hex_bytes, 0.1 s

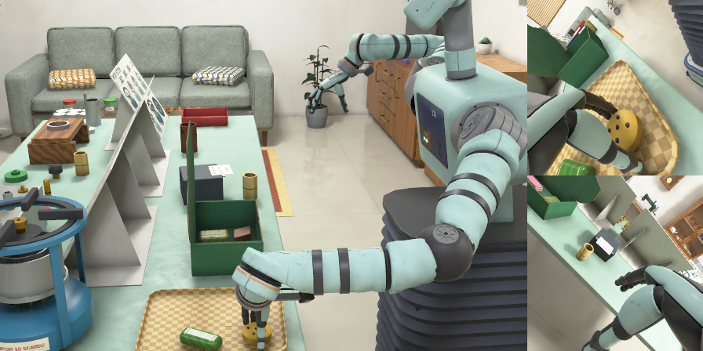R 187 465 1764, 0 100 0, -100 0 -7, 81, tips 13 -10 103, 18 89 104, 3 90 105. L -17 668 964, 0 100 0, 23 0 -97, 68, tips 13 0 106, 18 -79 106, 4 -81 105. Base. Camera 1468, 0 35 94, 100 0 0

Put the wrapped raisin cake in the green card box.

8008008008008008000008008008008008008008008008008008008008008008002C37FF7D77FD7FF8477FC80082E7FA800800800
